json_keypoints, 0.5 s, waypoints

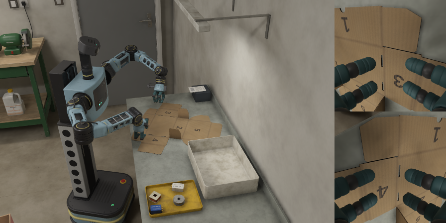R 407 -116 59, 4 50 -87, 4 87 50, 34, tips 19 -25 110, 19 24 109, -19 24 109, -19 -25 109. L 420 220 59, -2 -51 -86, 4 86 -51, 34, tips 19 25 109, 19 -25 109, -19 -25 110, -19 25 110. Base. Camera 903 -1667 1222, -18 83 -53, 98 20 -2
{"right": {"points": [402.2, -175.3, 162.6, 405.4, -138.8, 45.2, 407.8, -92.3, 72.0], "thumb": [18.6, -25.4, 109.7], "index": [18.6, 24.5, 109.4], "middle": [-18.6, 24.5, 109.4], "ring": [-18.6, -25.1, 109.3]}, "left": {"points": [421.8, 280.6, 162.0, 421.1, 242.9, 45.0, 418.9, 196.8, 72.2], "thumb": [18.6, 25.1, 109.3], "index": [18.6, -24.6, 109.5], "middle": [-18.6, -24.7, 109.6], "ring": [-18.6, 24.9, 109.9]}, "base": [0.0, 0.0, 0.000]}

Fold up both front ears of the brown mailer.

{"right": {"points": [361.1, -178.4, 135.5, 362.8, -142.4, 17.8, 365.2, -95.0, 45.1], "thumb": [18.6, -25.6, 109.8], "index": [18.6, 24.7, 109.5], "middle": [-18.6, 24.7, 109.5], "ring": [-18.6, -26.1, 110.0]}, "left": {"points": [382.0, 287.0, 136.0, 380.2, 250.0, 18.7, 377.7, 203.5, 45.8], "thumb": [18.6, 25.6, 109.9], "index": [18.6, -24.9, 109.6], "middle": [-18.6, -25.0, 109.7], "ring": [-18.6, 25.3, 110.4]}, "base": [0.4, 0.1, 0.000]}
